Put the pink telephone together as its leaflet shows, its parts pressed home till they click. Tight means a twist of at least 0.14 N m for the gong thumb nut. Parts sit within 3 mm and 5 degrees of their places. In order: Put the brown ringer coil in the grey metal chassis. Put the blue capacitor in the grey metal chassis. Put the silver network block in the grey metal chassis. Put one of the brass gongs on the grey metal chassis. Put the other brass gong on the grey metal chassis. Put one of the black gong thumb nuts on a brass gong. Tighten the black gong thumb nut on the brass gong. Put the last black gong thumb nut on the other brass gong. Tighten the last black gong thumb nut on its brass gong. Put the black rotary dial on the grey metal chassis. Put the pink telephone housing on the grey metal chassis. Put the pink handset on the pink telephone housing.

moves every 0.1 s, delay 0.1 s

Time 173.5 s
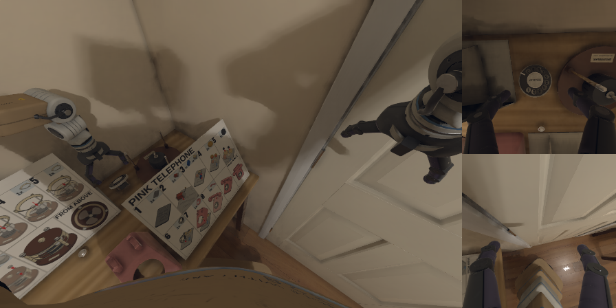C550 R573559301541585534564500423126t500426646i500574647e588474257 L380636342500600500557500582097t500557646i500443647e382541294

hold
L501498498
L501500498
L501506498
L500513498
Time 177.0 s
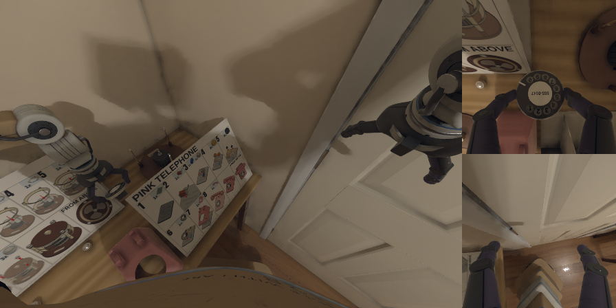C550 R573559301541585534564500423126t500426646i500574647e588474257 L394634320500600500557500582072t500547646i500458646e370539282

B485488555
B483486564
B481485571
B479484578
B479483579
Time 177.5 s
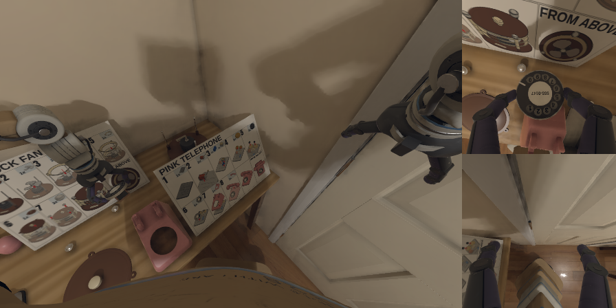C550 R574559301541585534564500423126t500426646i500574647e588474256 L394634321500600500557500582072t500547646i500458646e370539285

B478482582
B478482582
B478482583
B480483577
B481484573
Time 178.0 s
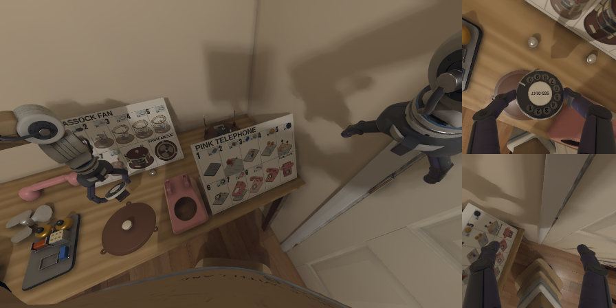C550 R574559301541585534564500423126t500426646i500574647e588474256 L394634321500600500557500582072t500547646i500458646e370539286

B482486565
B484488557
B487490547
B490492536
B493495525
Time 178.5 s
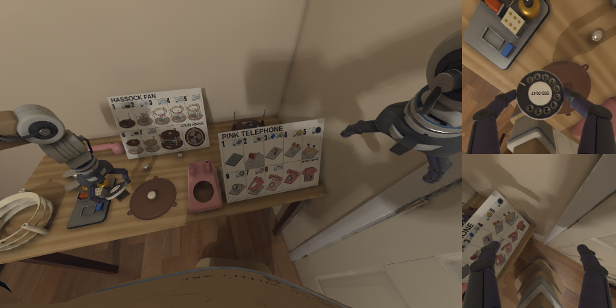C550 R573559302541585534564500423126t500426646i500574647e588474258 L394634321500600500557500582072t500547646i500458646e370539283

B497498512
hold
hold
hold
hold
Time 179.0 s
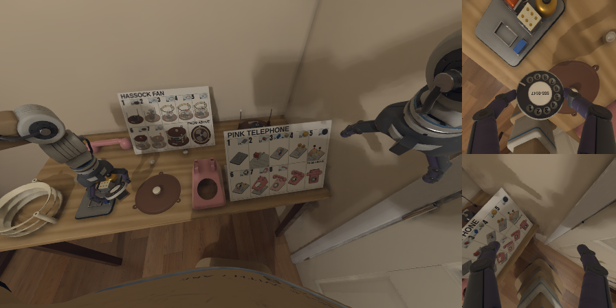C550 R573559301541585534564500423126t500426646i500574647e588474258 L394634321500600500557500582072t500547646i500458646e370539280

L485498491500485500500
L469499486500469500500
L466500489500461500500
L475500497500460500500
L481500501500459501500
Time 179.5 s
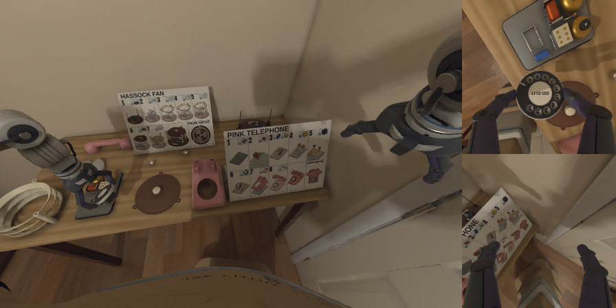C550 R573559301541585534564500423126t500426646i500574647e588474258 L384634318500600500519500598072t500547646i500458646e366540274

L482500501500459501500
L483499500500460500500
L483499499500459500500
L483499500501458501500
L483500500501459501500
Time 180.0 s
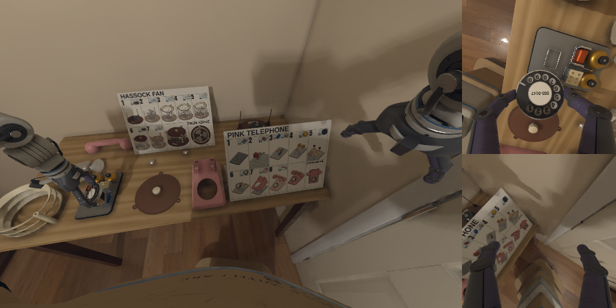C550 R573559301541585534564500423126t500426646i500574647e588474258 L374635318500600500448500585072t500547646i500458646e364541272

L484500501500459500500
L483500500500459500500
L483500501500459500500e502499502
L481501500500459501500
L481504501500461501500
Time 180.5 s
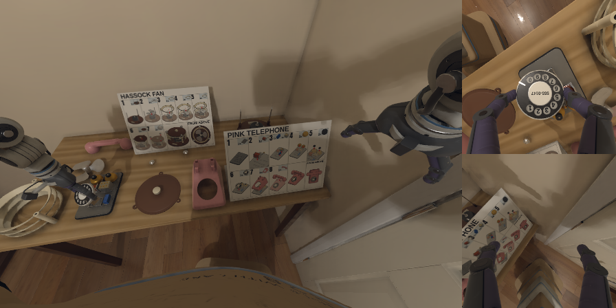C550 R574559301541585534564500423126t500426646i500574647e588474258 L365637319500600500404500528072t500547646i500458646e364542271

L482508500500464501500
L488510499501474500500
L495509499501486500500
L499505499
hold
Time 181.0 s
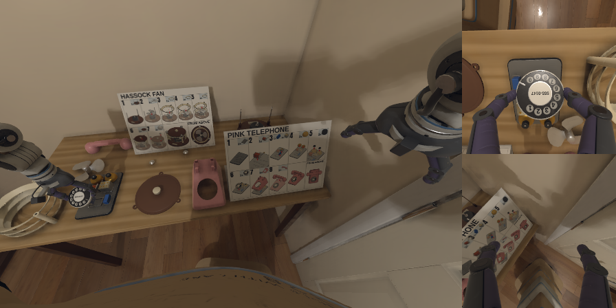C550 R574559301541585534564500423126t500426646i500574647e588474258 L358642319500600499402500482072t500547646i500458646e366545273

hold
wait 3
L501497498500499500500
hold
L501497498
hold
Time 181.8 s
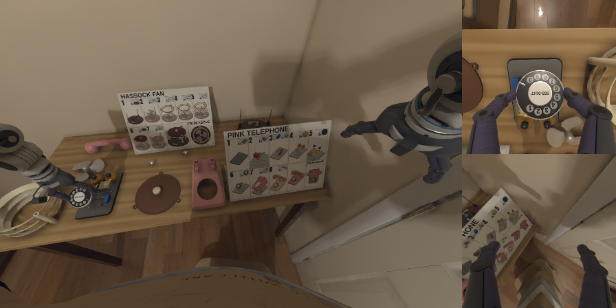C550 R574559301541585534564500423126t500426646i500574647e588474258 L358642319500600500402500481072t500547646i500458646e366545273

hold
L505502502502501501500
L509506505504502501500
L509508504
L506508502502501500500
L503507501
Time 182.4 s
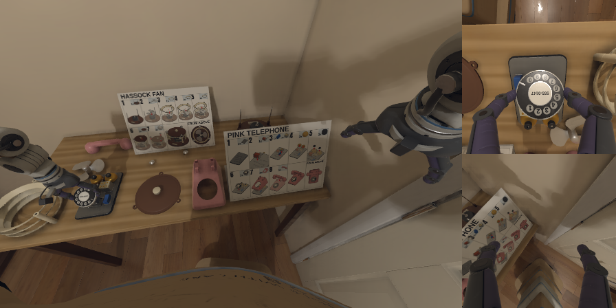C550 R574559301541585534564500423126t500426646i500574647e588474258 L360645321499600503401500483072t500547646i500458646e366546273

L501506500
L501505499
L501508499
L501510500
L500512501
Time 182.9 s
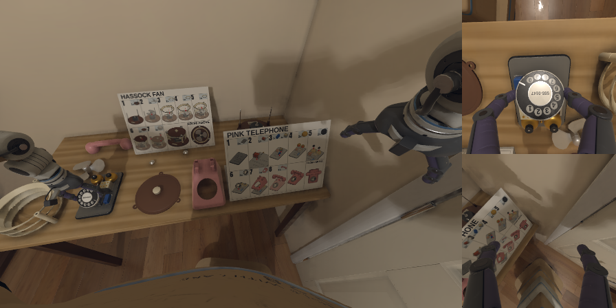C550 R573559302541585534564500423126t500426646i500574647e587474259 L360648322499600504401500483072t500546646i500458646e366548275

L500514502
L500515502
Lt500463488i500546478
Lt500470490i500536484
Lt500476493i500529490
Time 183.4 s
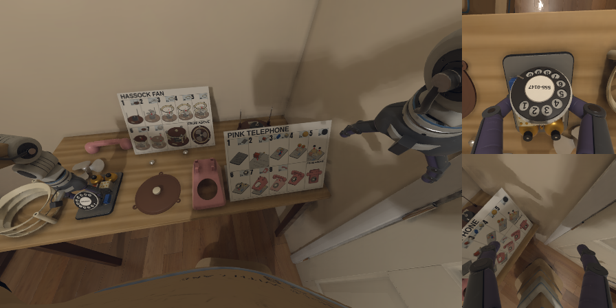C550 R573559302541585534564500423126t500426646i500574647e588474258 L361652322499600503401500483035t500532644i500480642e368550275

L501499497t500483496i500522494
Lt500491499i500514497
L501502499t500498501i500506500
L501504498t500499501i500504500
Li500503500
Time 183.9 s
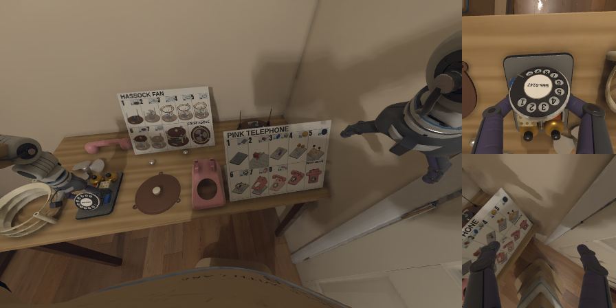C550 R573559301541585534564500423126t500426646i500574647e588474258 L360652322499600504401500483038t500532645i500477645e367550276

Lt500499500i500501500
L500500498
Lt500500501i500500501
hold
L501498498i500500501
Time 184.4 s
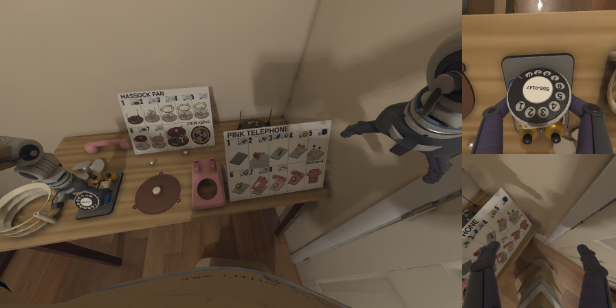C550 R573559301541585534564500423126t500426646i500574647e588474258 L360653322499600504401500483041t500533646i500475646e368551276

L501494498
L501490499
L501492499t500498499i500502499
hold
hold
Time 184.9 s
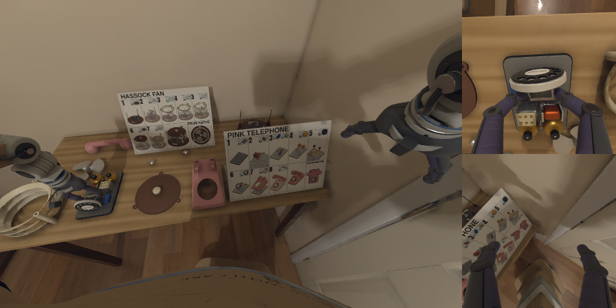C550 R574559301541585534564500423126t500426646i500574647e588474258 L360652322499600504401500483042t500533646i500475647e367550275

Li500501500
hold
hold
L501500497
L501502496t500496500i500507499
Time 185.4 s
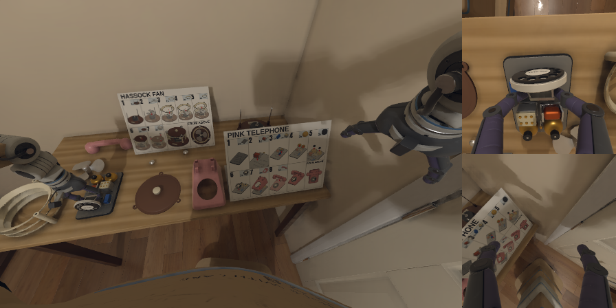C550 R574559301541585534564500423126t500426646i500574647e588474258 L360652322499600504401500483041t500532646i500475647e367550275

L501502497t500483496i500524491
Lt500470489i500542478
Lt500461482i500552465
Lt500461482
Lt500461481
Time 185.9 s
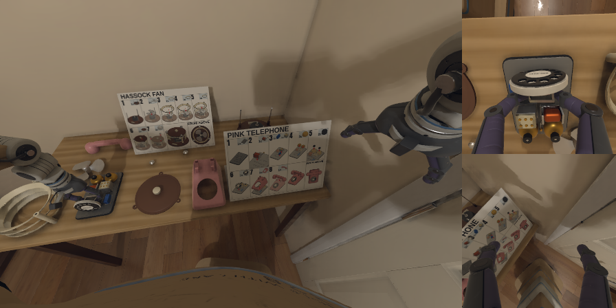C550 R573559301541585534564500423126t500426646i500574647e588474258 L360653321499600504401500483035t500530645i500478646e367550275

hold
hold
L501494498
L501488498
L501482499500500500500
L501479499
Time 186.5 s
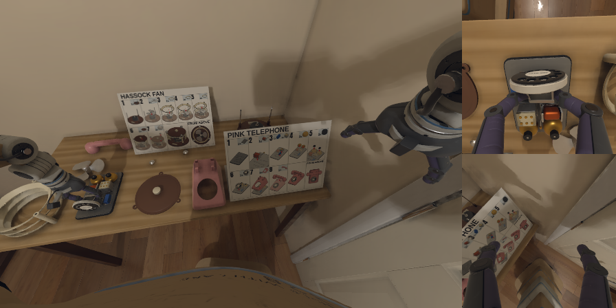C550 R574559301541585534564500423126t500426646i500574647e588474258 L360650321499600504401500483035t500529645i500477646e367549274

L501480499
L501484499
L501490499
hold
hold
